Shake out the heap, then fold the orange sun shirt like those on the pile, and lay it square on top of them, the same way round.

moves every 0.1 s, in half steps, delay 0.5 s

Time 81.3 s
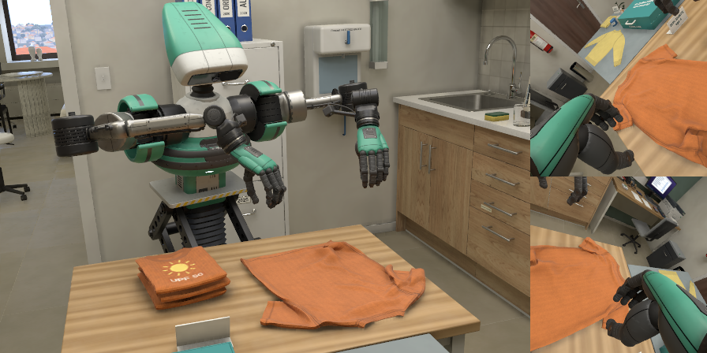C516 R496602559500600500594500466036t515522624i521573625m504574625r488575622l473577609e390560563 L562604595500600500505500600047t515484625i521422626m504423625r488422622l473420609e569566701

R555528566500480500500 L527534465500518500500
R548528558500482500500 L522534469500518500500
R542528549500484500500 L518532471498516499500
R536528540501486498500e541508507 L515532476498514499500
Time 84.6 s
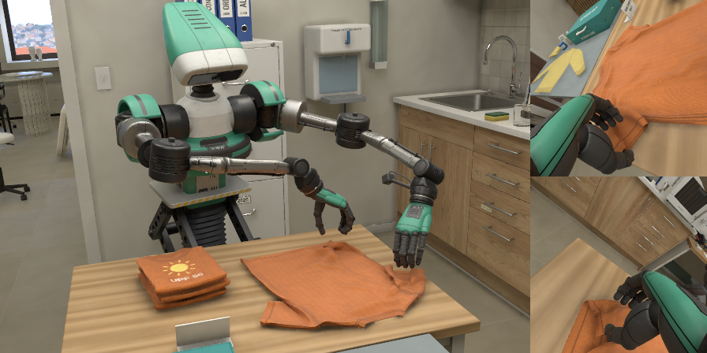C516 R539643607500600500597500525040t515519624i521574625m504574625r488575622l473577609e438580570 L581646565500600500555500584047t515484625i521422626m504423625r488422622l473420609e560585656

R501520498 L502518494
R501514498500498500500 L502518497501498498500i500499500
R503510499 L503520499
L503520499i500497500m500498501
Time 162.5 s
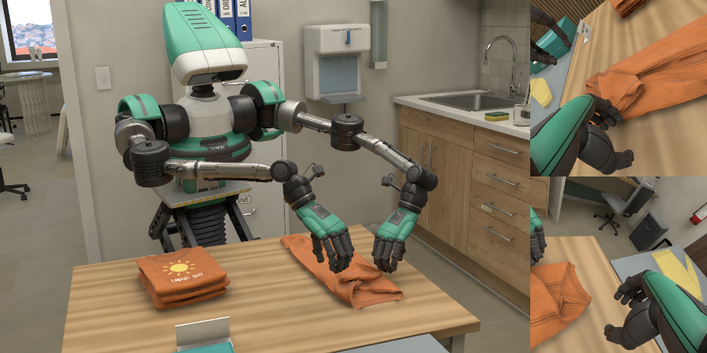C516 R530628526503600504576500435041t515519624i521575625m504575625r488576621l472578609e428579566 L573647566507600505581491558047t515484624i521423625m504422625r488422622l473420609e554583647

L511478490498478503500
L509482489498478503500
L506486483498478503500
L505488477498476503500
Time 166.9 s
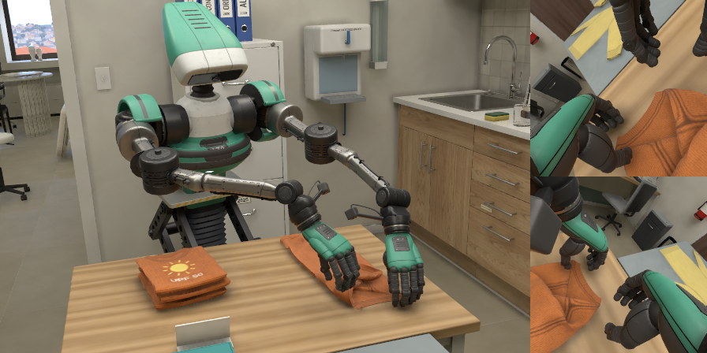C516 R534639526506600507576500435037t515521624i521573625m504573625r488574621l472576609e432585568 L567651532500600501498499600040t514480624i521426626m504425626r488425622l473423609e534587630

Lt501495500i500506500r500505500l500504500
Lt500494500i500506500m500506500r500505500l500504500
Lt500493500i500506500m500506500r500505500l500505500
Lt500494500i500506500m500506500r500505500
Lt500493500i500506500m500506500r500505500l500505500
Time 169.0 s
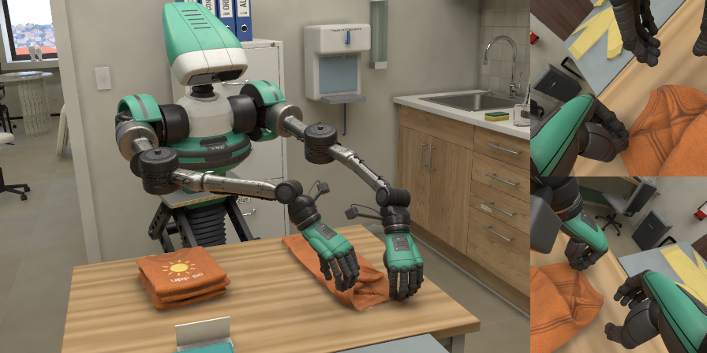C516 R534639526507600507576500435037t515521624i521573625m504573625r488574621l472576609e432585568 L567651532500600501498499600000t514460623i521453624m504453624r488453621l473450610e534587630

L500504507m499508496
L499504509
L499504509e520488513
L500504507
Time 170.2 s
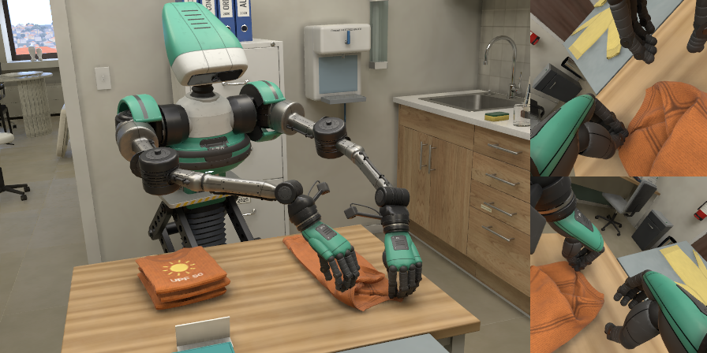C516 R534639526507600507576500435037t515521624i521573625m504573625r488574621l472576609e432585568 L567652534500600501498499600000t513455622i521452625m503452624r488453621l473451610e542584635

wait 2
L500504504e503490499
Le499484497
Le497482493
hold
Le494486491
hold
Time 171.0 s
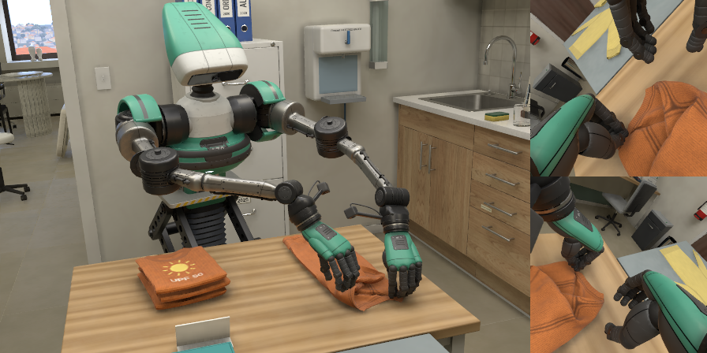C516 R534639526507600507576500435037t515521624i521573625m504573625r488574621l472576609e432585568 L567652534500600500498500600000t513455622i521452625m503452624r488453621l473451610e543583635

Le489486491
L501504503499500502500
R504502500 L501502503498500503500t506473486
R509506501499502502500 L502500504497500508500
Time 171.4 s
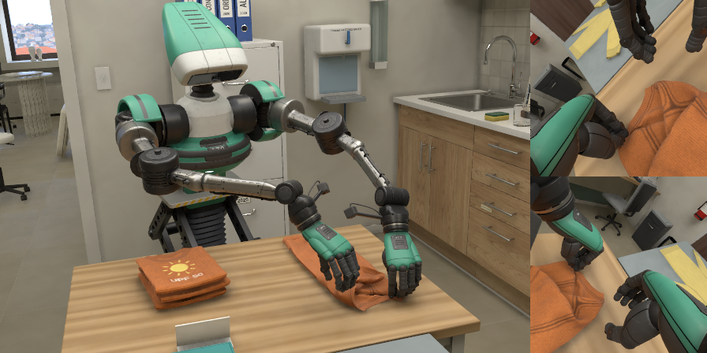C516 R534639526506600507576500435037t515521624i521573625m504573625r488574621l472576609e432585568 L567652534500600500498500600000t513455622i521452625m503452624r488453621l473451610e542580634

R513508501498502503500 L504498505494502513500
R518510502496502502500 L505494503491502518500i498519491
R522512502493500503500 L504492505489502521500
R524514504493500503500 L504490505489500524500
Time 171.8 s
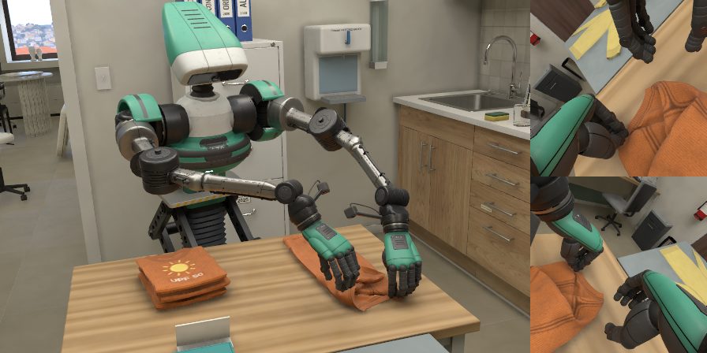C516 R534639526507600507576500435037t515521624i521573625m504573625r488574621l472576609e433585569 L567652534499600499498501600000t513455622i521452625m503453624r488453621l473451610e541578633

R524514504492502505500 L504490505489502524500m502508496e502534508
R524514504 L505490503488502523500e492538502
R521512504495502504500 L504494505489502521500
R518508502495500504500 L501494506491500518500m500509495
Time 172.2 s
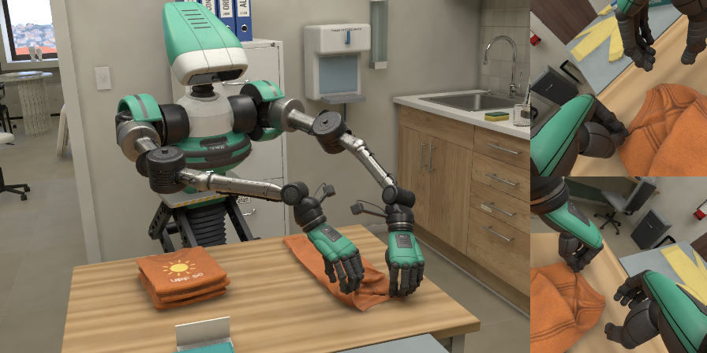C516 R537641526505600505575500434037t515521624i521573625m504573625r488574621l472576609e438585571 L567651535488599494499506600000t512455622i521452625m503452625r488453621l473451610e543581635

R512506503 L498496506494500513500
R508504503497500501500 L500496504497500508500e489508495
Lt507473486e488506492
L497500501499500502500i498518491
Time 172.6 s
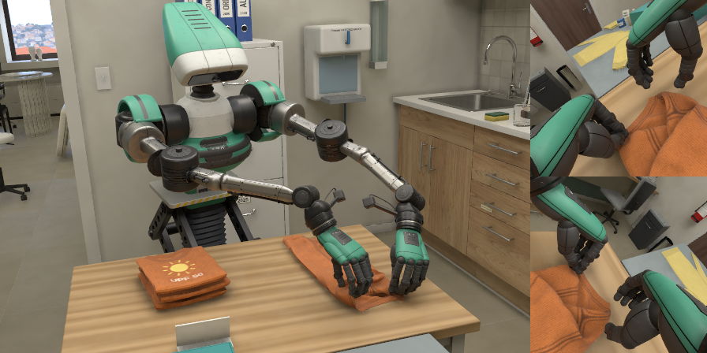C516 R542644527502600501574499433037t515521624i521573625m504573625r488574621l472576609e445585576 L568649535472595486499514599000t513455622i521452625m505451625r488453621l473451610e542588635

Le500500500
hold
hold
hold
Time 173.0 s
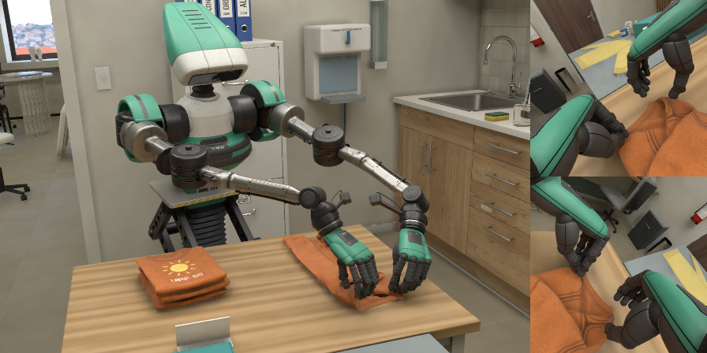C516 R544645527501600499574499433037t515521624i521573625m504573625r488574621l472576609e448586579 L567648536466593484498517599000t512454622i521453625m502452625r488453621l473451610e540590634

hold
hold
hold
hold
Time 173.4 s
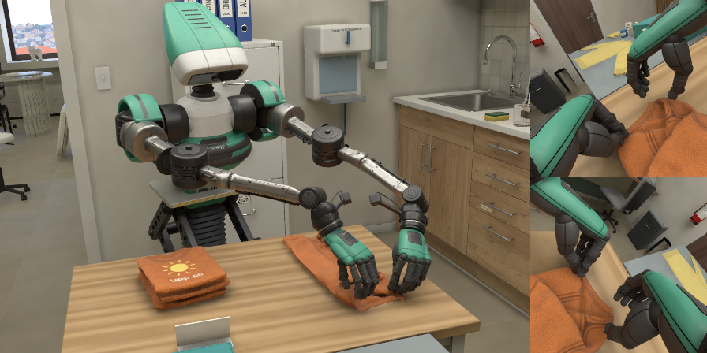C516 R544645527501600499574499433037t515521624i521573625m504573625r488574621l472576609e448585579 L567648536466592483498517598000t512454622i521453625m502452625r488453621l473451610e540590634

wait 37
L500498500
L500494500
L501490498
L503486499
L503484499
L503484499e513490506
L500486500e524488515
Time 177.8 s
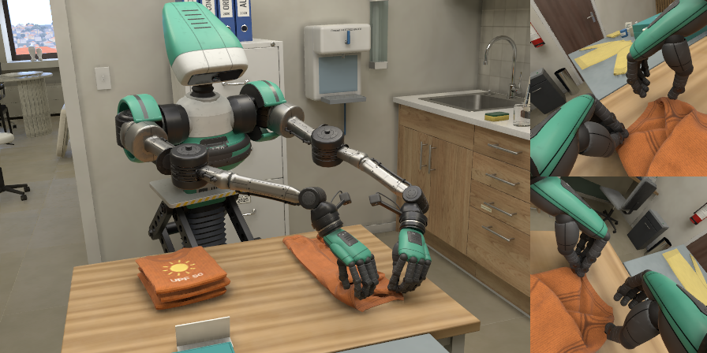C516 R544645527501600499574499433037t515521624i521573625m504573625r488574621l472576609e448585579 L567648536466592483498517598000t512454622i521453625m502452625r488453621l473451610e540590634

Le520492513
Lt504495498i499505498m502501499r500498500l500499500
Lt503498499i500501500m502499500r500496500l500496500
Lt503498499i501500500m501499500
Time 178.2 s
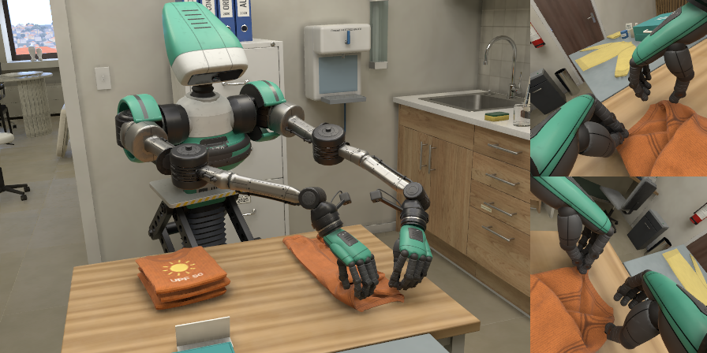C516 R544645527501600499574499433037t515521624i521573625m504573625r488574621l472576609e448585579 L568645536465592483498517599000t512454622i521453625m502452625r488453621l473451610e541588635

Lt502496498i501502499
Lt501501500i501499500m500499500
Lm500499500
Lt501500499
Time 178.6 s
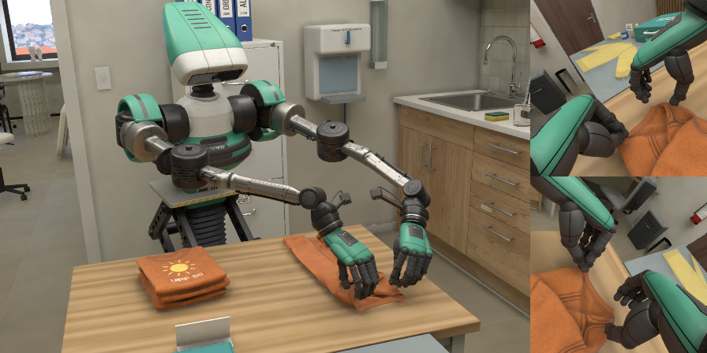C516 R544645527501600499574499433037t515521624i521573625m504573625r488574621l472576609e448585579 L568644536466592483498517599000t512455623i521452625m503451625r488452621l473451610e543587637

Lt501499499i501497501
R501500503502502501500 Lt501505500i502490503m499495501r500494501l499495500
R500502507502502504500 L499498502t501515501i502481503m499488501r500489500l498486501
R500504512504504505500 L501496503501502498500t500521501i501477501m500481500r500479500l499482500
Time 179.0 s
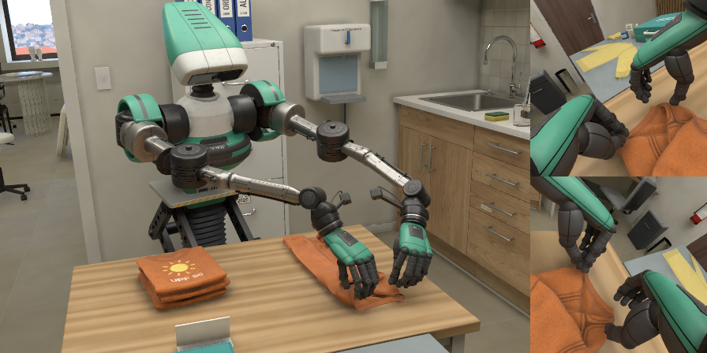C516 R544645527501600499574499433037t515521624i521573625m504573625r488574621l472576609e448585579 L568644536466592483498517599000t513459623i522452625m503449626r488449621l473447610e543587637

R501506513506504506500 L502496504t500518501i500482500l501484500
R501508513506504506500 L500496504502502501500t501510500i499488498m501488499r500488500l501490499
R499508509506502506500 L500496507t501503500i498495498l501495499
R498510506 L500496507503502499500e516500515
R501510503 L502494508e516502515
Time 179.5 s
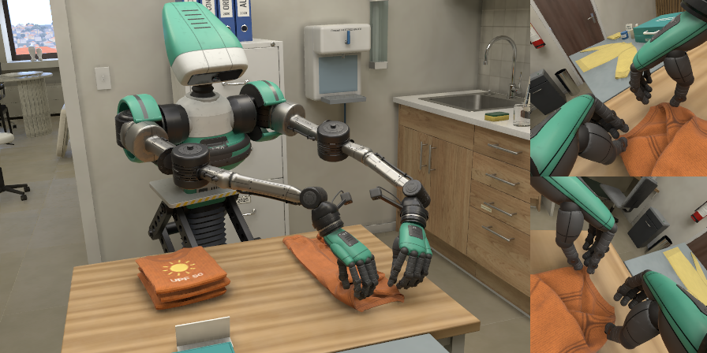C516 R544645528499600501573501432037t515521624i521573625m504573625r488574621l472576609e450585580 L568644536466593484498517599018t513471624i524437629m502438626r488438622l471435610e544587637

R500514500 L500496507e513500509
R500512500 L500494507502502501500t501499501i499501500e506496509
R499516502 L499496509e507498504
R500514500 L500498507502502501500m501501500e506498506
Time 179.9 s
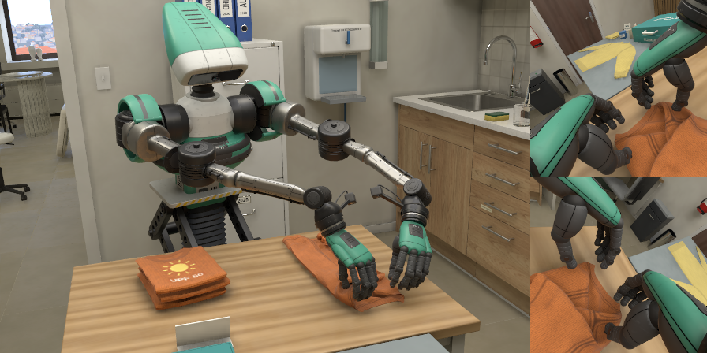C516 R544647530495600504572506431037t515521624i521573625m504573625r488574621l472576609e453585583 L568643537466593485500516599039t514480624i522426626m503427625r487426622l473425609e546586638

R500512500 L500496504
R500512500 L500498504
R500508500 L500496504501502498500
R499506502
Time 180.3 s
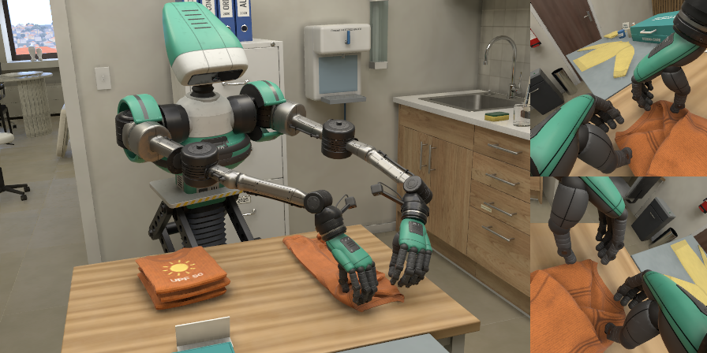C516 R544650531495600504572507431037t515521624i521573625m504573625r488574621l472576609e454586584 L568643538465593487501515599038t514480624i521427626m503426625r487426622l473425609e547586640

hold
L500498500
Rm500501500
hold
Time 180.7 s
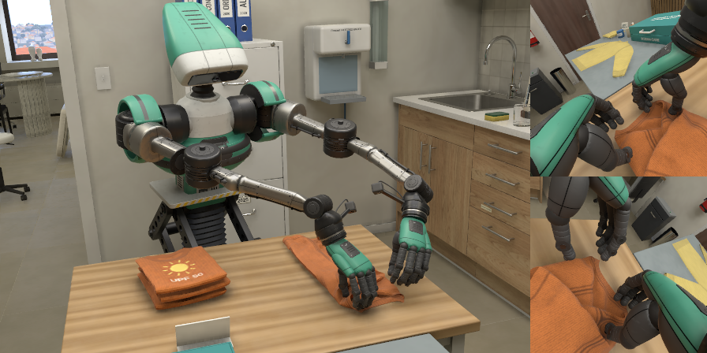C516 R544653530495600505572506431037t515521624i521573625m504573625r488574621l472576609e456587587 L568642539465593488502514599037t515479625i521427626m504427625r487426622l473425609e549586641

Rt500502500i500498500m500497500r500498500l500497500
R499502502t500504500i500496500m500495500r500496500l500495500
R498504503r500496500
R497504505t500504500i500496500m500495500r500496500l500495500
R495502504t500503500i500496500m500496500r500496500l500495500
Rt500503500m500496500r500496500l500495500
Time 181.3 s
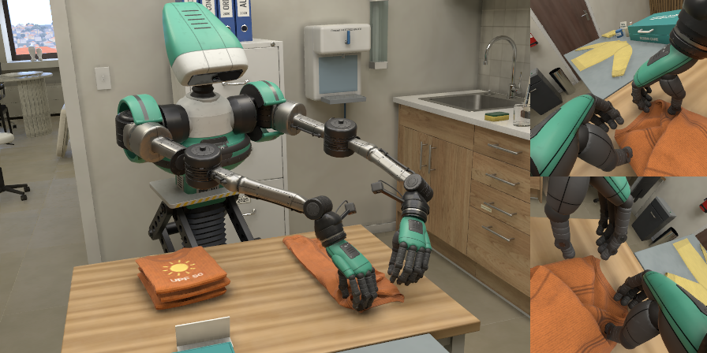C516 R544653530495600504572506431036t515521624i521572625m504572625r488573621l472575609e456588586 L568642540466593488502514599037t515479625i521427626m504427625r487426622l473425609e549585641

R496502502t500503500i500496500m500496500r500496500l500494500
R496502502t500504500i500496500m500496500r500496500l500494500
R496502502t500504500m500496500r500496500l501494500
R496502502t500504500i500496500m500496500r500496500l501494500
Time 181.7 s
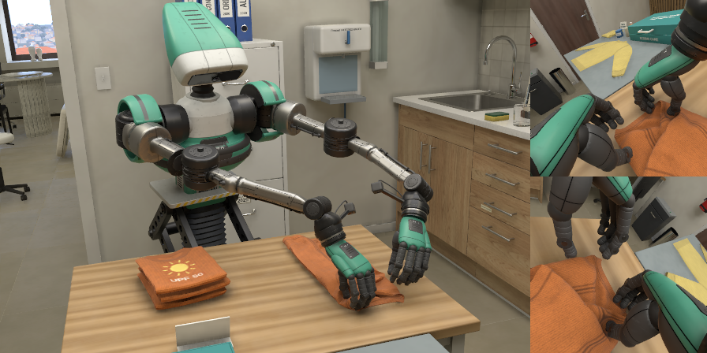C516 R543653531495600504572506431026t515525624i521567625m504566625r488568621l472569609e454588584 L568642540466593488502514599037t515479625i521427626m504427625r487426622l473425609e549585641

Rt500504500i500496500m500496500r500496500l500494500
R497502501t500505500i500496500m500496500r500496500l500495500
R497502501t500505500i500496500m500496500r500496500l500494500
Rt500506500i500496500m500496500r500495500l500494500
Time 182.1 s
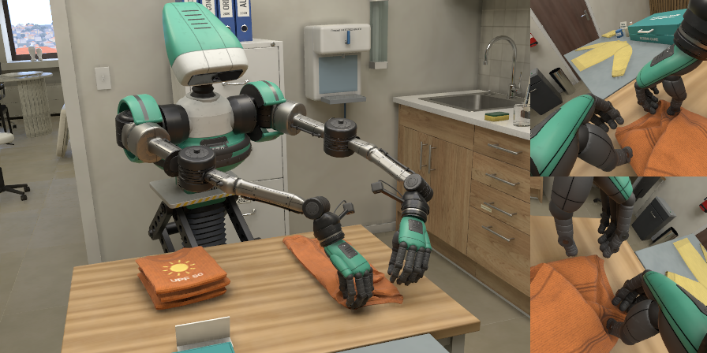C516 R543653532495600504572506431019t515528624i521563625m504562625r488564621l472562609e452588583 L568642540466593488502514599037t515479625i521427626m504427625r487426622l473425609e549585641

Rt500506499i500495500m500496500r500495500l500494500
R500502500t500507499i500495500m500496500r500495500
Rt500507499i500495500m500495500r500495500
Rt500502500i500494500m500495500r500495500
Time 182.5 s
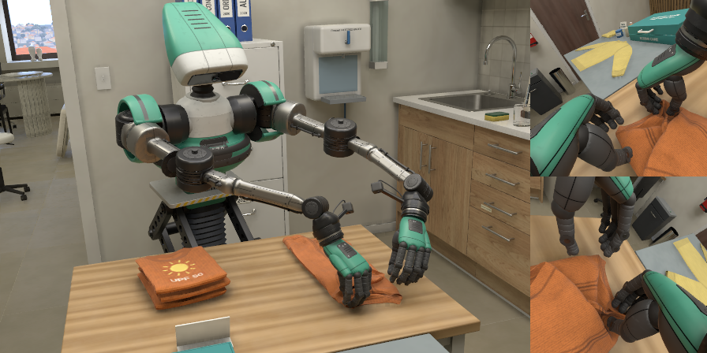C516 R542653532495600504572506431011t515532625i521559625m504557625r488559621l472555610e451588582 L568642540466593488502514599037t515479625i521427626m504427625r487426622l473425609e549585641

Ri500493499m501494500r500495500
Rt500504499m501496499r500495500
Rt501518495i499491497m501495498
Rt502531488i499486494m501493495
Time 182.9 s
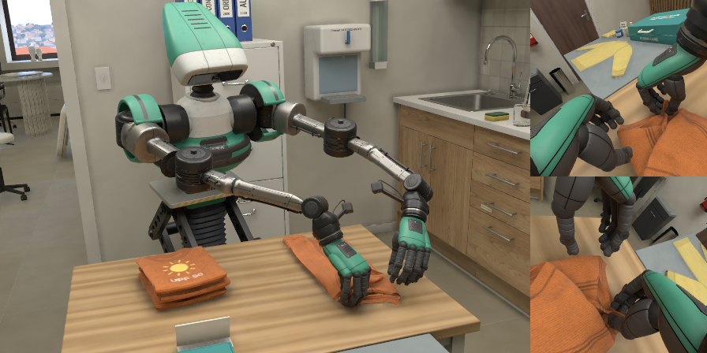C516 R542653532495600505572507431004t515534625i521555626m503553626r487553622l472549610e450588581 L568642540466593488502514599037t515479625i521427626m504427625r487426622l473425609e549585641

Rt504540481i498481491m501490494
hold
hold
hold
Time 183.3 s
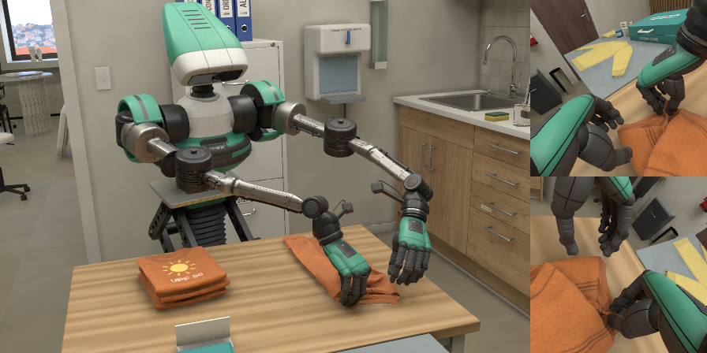C516 R542653532495600504572506431002t516533626i521550626m504550626r487548622l472549610e450588581 L568642540466593488502514599037t515479625i521427626m504427625r487426622l473425609e549585641

R500502500501500498500
R500500500502502494500 L498500499501500498500
R498498499504502491500 L498500499503500495500
R497496498503500488500 L497500498504500493500
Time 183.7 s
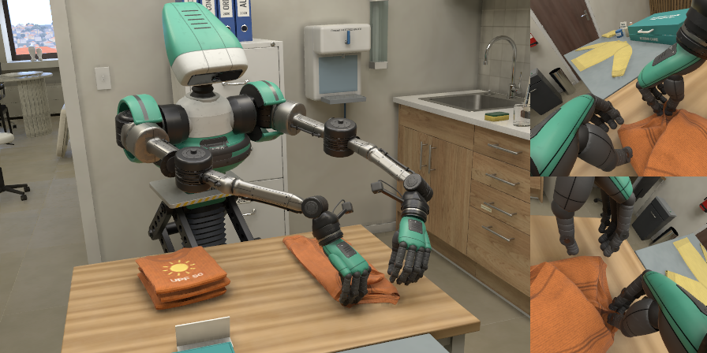C516 R542653532495600504572506431000t517536625i522551626m506550626r487547622l472549610e450588581 L568642540466593488502514599037t515479625i521427626m504427625r487426622l473425609e549585641

R498494499505500484500 L497500498503500492500
R497492501506500483500 L494500498504502491500
R496490500508500481500 L494500498506502487500
R495492497506500480500 L491500496508504484500
R494494494508498477500 L489502495510504478500
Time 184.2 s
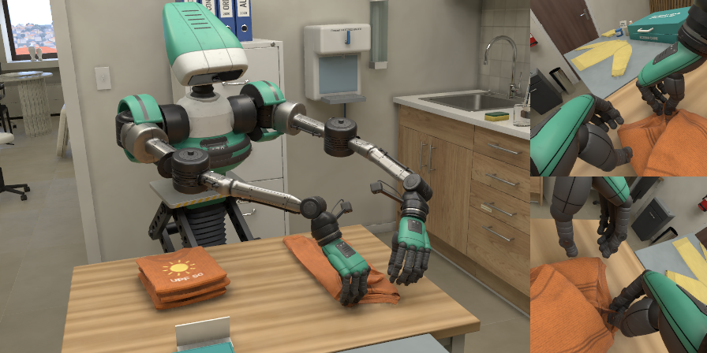C516 R542653532500600506572505430000t517536625i522551626m507550626r487547622l472549610e446589578 L568642540467594489502512599037t515479625i521427626m504427625r487426622l473425609e550584642

R493494496509498475500 L486504496512504474500
R492492495509498475500 L486504496513504473500
R492492495508498477500 L487504494512504474500
R494494494505500482500 L491504496510504480500
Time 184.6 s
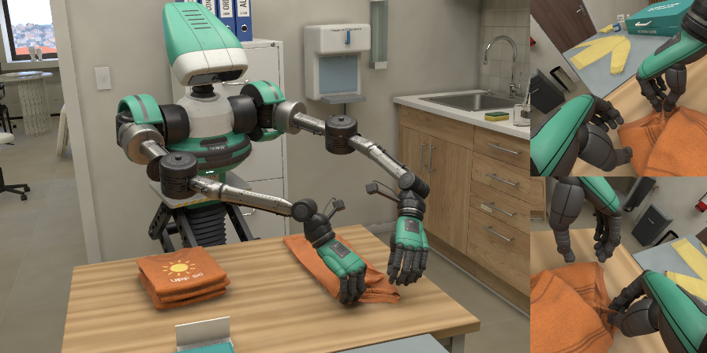C516 R542651532512599510572499430000t517536625i522551626m507550626r487547622l472549610e439591573 L567643539475596493504508600037t515479625i521427626m504427625r487426622l473425609e550582641

R498498496503500488500 L492502497506502487500
R498498499 L497502501503502492500
hold
L500498500500500500500
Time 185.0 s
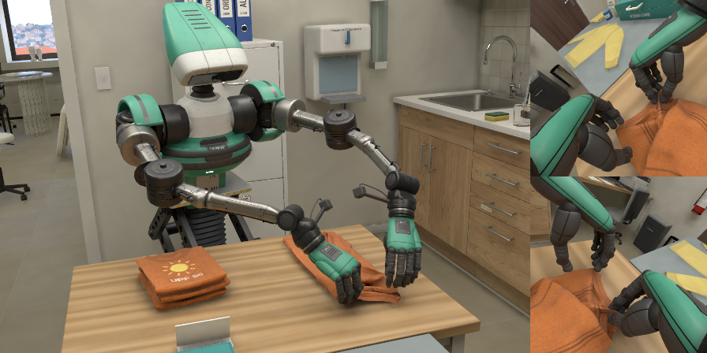C516 R541650531528595516572490431000t517536625i522551626m507550626r487547622l472549610e431594570 L565644539492600502507499600037t515479625i521427626m504427625r487426622l473425609e549578639

hold
hold
hold
hold
